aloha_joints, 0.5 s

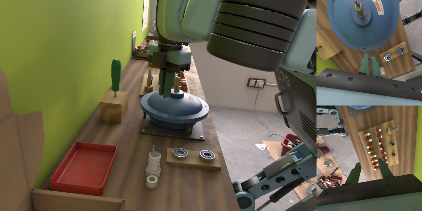R joints 146 70 -92 120 -70 105 -34, 398 -334 252, 0 1 -100, 100 -5 0, 50. L joints 130 25 -94 102 -80 87 -56, 477 70 148, 0 -1 -100, -73 68 -1, 8. Torso joints 375. Base. Camera 484 689 387, 1 -91 -42, -99 -5 9
[2.270, 0.435, -1.648, 1.788, -1.403, 1.524, -0.975, 0.07, 2.547, 1.218, -1.598, 2.096, -1.213, 1.826, -0.601, 0.45, 0.375, 0.000, 0.000, 0.000]

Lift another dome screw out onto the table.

[2.179, 0.472, -1.731, 1.648, -1.493, 1.438, -0.931, 0.00, 2.540, 1.220, -1.603, 2.098, -1.218, 1.820, -0.601, 0.45, 0.378, 0.000, 0.000, 0.000]
